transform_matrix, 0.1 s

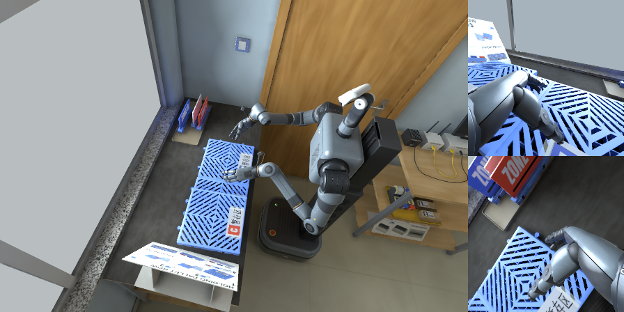R 554 -146 902, 31 78 -54, 35 -63 -70, 96, tips 17 -13 122, 29 106 123, 6 99 126, -18 107 121. L 512 87 876, 59 -38 -71, -67 -72 -17, 96, tips 17 13 122, 29 -104 124, 6 -107 125, -17 -98 123. Base. Camera 430 844 1996, 7 -61 -79, -97 -22 8
right matrix: 0.884 0.347 0.315 0.554 -0.031 -0.628 0.777 -0.146 0.467 -0.697 -0.545 0.902; gripper: 0.096; thumb: 0.017 -0.013 0.122; index: 0.029 0.106 0.123; middle: 0.006 0.099 0.126; ring: -0.018 0.107 0.121
left matrix: 0.445 -0.669 0.595 0.512 -0.575 -0.723 -0.383 0.087 0.687 -0.171 -0.706 0.876; gripper: 0.096; thumb: 0.017 0.013 0.122; index: 0.029 -0.104 0.124; middle: 0.006 -0.107 0.125; ring: -0.017 -0.098 0.123
base: 0.000 0.000 0.000

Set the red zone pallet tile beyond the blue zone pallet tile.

right matrix: 0.884 0.347 0.313 0.554 -0.030 -0.627 0.779 -0.141 0.467 -0.697 -0.544 0.928; index: 0.029 0.106 0.124; middle: 0.006 0.107 0.124
left matrix: 0.449 -0.671 0.591 0.517 -0.562 -0.726 -0.397 0.097 0.695 -0.154 -0.703 0.906; index: 0.029 -0.105 0.124; middle: 0.006 -0.106 0.125; ring: -0.018 -0.107 0.121
